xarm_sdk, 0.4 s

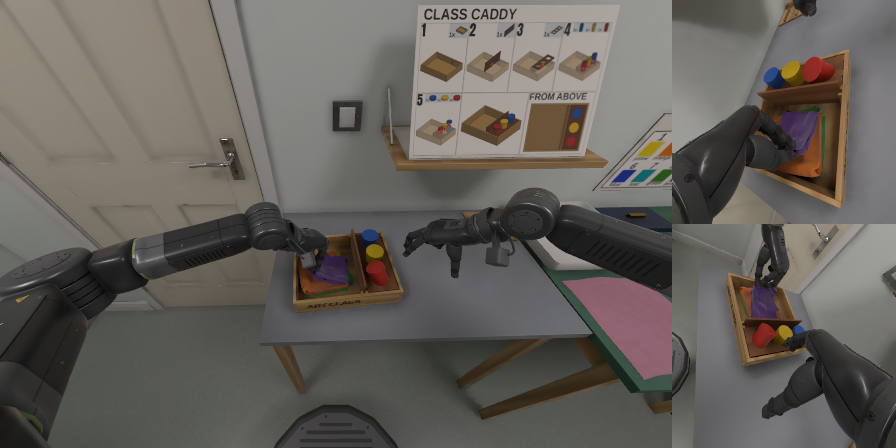R 428 -225 163, -1 0 -100, 59 81 0, 96, tips 15 -10 124, 24 104 125, 6 105 126, -10 40 66, -21 39 60. L 462 55 100, -4 5 -100, -70 71 6, 0, tips 15 -36 126, 25 -48 125, 6 -51 125, -10 -43 56, -22 -41 51. Base. Head 0 42. Camera 94 -1 611, 72 0 -70, 0 -100 0
right.set_servo_cartesian([428.1, -224.8, 162.8, -179.8, -0.3, 143.7])
right.set_gripper_position(850)
right.move_thumb(14.6, -10.4, 123.5)
right.move_index(23.8, 103.9, 124.8)
right.move_middle(6.2, 104.7, 125.6)
right.move_ring(-9.6, 40.1, 65.7)
right.move_little(-21.4, 39.2, 59.8)
left.set_servo_cartesian([462.1, 55.4, 99.6, 176.4, 0.1, -135.5])
left.set_gripper_position(0)
left.move_thumb(14.9, -35.6, 125.9)
left.move_index(25.1, -48.2, 124.9)
left.move_middle(6.1, -51.1, 125.5)
left.move_ring(-9.7, -43.3, 55.8)
left.move_little(-21.8, -41.5, 51.1)
base.move(0.0, 0.0, 0.0)
head.move(-0.1, 42.0)

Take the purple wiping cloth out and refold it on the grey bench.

right.set_servo_cartesian([428.0, -224.7, 162.8, -179.8, -0.3, 143.7])
right.move_thumb(14.6, -10.6, 123.8)
right.move_index(23.7, 104.0, 125.4)
right.move_middle(6.1, 104.9, 125.6)
right.move_ring(-9.6, 40.1, 65.8)
right.move_little(-21.2, 39.2, 59.1)
left.set_servo_cartesian([474.5, 47.1, 124.5, 177.3, -0.3, -138.6])
left.move_thumb(16.3, -55.0, 119.6)
left.move_index(21.9, -41.7, 122.2)
left.move_middle(5.4, -44.8, 122.3)
left.move_ring(-9.8, -43.5, 55.6)
left.move_little(-21.4, -41.5, 51.2)
base.move(0.1, -0.2, 0.0)
